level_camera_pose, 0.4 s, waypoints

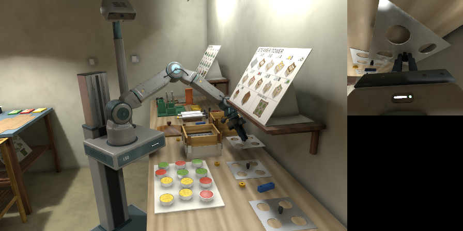R 369 546 1264, 39 82 -42, 74 -1 67, 15. Base. Camera 615, -2 29 96, 100 6 0
R592636566539582458574499567015 B500500500

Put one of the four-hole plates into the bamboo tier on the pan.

R584612590539582458574499567000
